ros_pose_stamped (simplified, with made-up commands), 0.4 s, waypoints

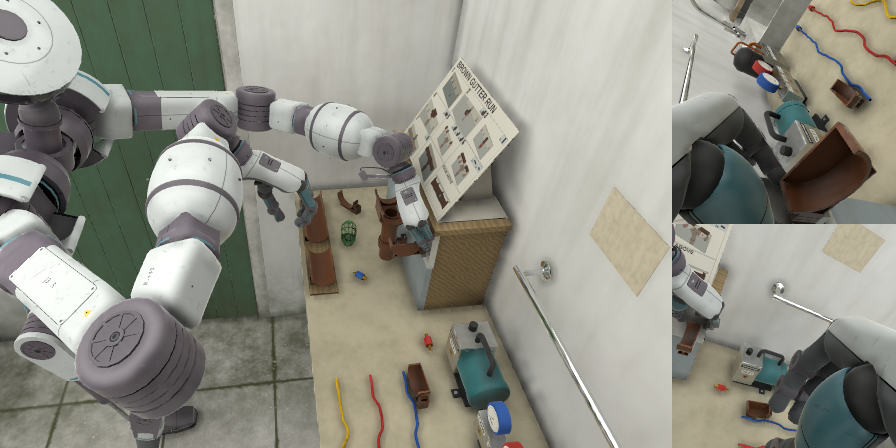R 541 -141 495, 10 2 -99, 95 -31 9, 24, tips 21 36 153, 34 80 154, 9 80 154. L 894 -20 276, 42 0 -91, -1 100 0, 24, tips 22 -27 153, 22 -90 155, 9 -54 93. Base. Camera 524 -922 1161, 11 74 -66, 99 -13 2
right_pose: {position: {x: 0.5414, y: -0.1407, z: 0.4946}, orientation: {x: 0.809, y: 0.586, z: 0.049, w: 0.021}}
right_gripper: {position: 0.0240}
right_thumb: {thumb_x: 0.0213, thumb_y: 0.0358, thumb_z: 0.1530}
right_index: {index_x: 0.0335, index_y: 0.0800, index_z: 0.1544}
right_middle: {middle_x: 0.0091, middle_y: 0.0804, middle_z: 0.1543}
left_pose: {position: {x: 0.8942, y: -0.0200, z: 0.2764}, orientation: {x: -0.007, y: 0.977, z: 0.000, w: 0.214}}
left_gripper: {position: 0.0245}
left_thumb: {thumb_x: 0.0219, thumb_y: -0.0269, thumb_z: 0.1533}
left_index: {index_x: 0.0222, index_y: -0.0895, index_z: 0.1546}
left_middle: {middle_x: 0.0087, middle_y: -0.0540, middle_z: 0.0928}
base: {forward: 0.0000, left: 0.0000, turn_left: 0.000}

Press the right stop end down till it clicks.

right_pose: {position: {x: 0.5410, y: -0.1407, z: 0.4948}, orientation: {x: 0.809, y: 0.586, z: 0.049, w: 0.021}}
right_thumb: {thumb_x: 0.0213, thumb_y: 0.0354, thumb_z: 0.1527}
right_index: {index_x: 0.0343, index_y: 0.0803, index_z: 0.1542}
right_middle: {middle_x: 0.0086, middle_y: 0.0797, middle_z: 0.1551}
left_pose: {position: {x: 0.8875, y: 0.0042, z: 0.3044}, orientation: {x: 0.003, y: 0.985, z: -0.004, w: 0.175}}
left_thumb: {thumb_x: 0.0220, thumb_y: -0.0268, thumb_z: 0.1533}
left_index: {index_x: 0.0223, index_y: -0.0892, index_z: 0.1545}
left_middle: {middle_x: 0.0087, middle_y: -0.0542, middle_z: 0.0931}
base: {forward: 0.0000, left: 0.0001, turn_left: 0.000}
